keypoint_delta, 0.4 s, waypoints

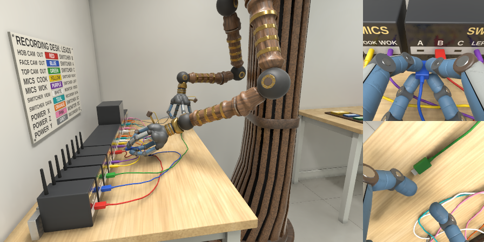R -27 355 1391, -12 98 -15, -96 -15 -22, 33, tips 0 -26 163, 146 0 158, 0 26 162, -146 0 158. L -242 362 941, -92 38 -13, -37 -66 65, 19, tips 0 18 178, 17 2 178, 0 -21 179, -20 1 178. Base. Camera 436, -1 25 97, 100 3 0

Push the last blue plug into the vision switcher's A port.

R492524485533496534521512542t500501500i500500500m500501500r501500500 L471518492504506488492486508t500499499i498498499m500505498r504499498 B500500500
